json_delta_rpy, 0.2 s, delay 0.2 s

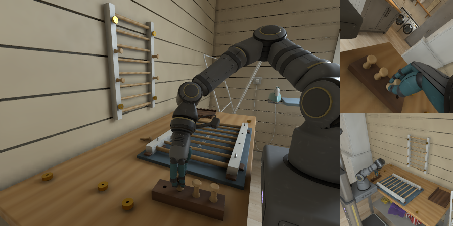R 353 153 55, 0 0 -100, -11 99 0, 5, tips 13 30 104, 20 46 105, 6 49 106. Base. Camera 216 474 309, 45 -86 -24, -89 -46 0

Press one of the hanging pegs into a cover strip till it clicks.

{"arm": {"position": {"x": 20.0, "y": -33.5, "z": 17.9}, "rotation": {"roll": 0.3, "pitch": 0.1, "yaw": -2.1}, "grip": 0.00}}
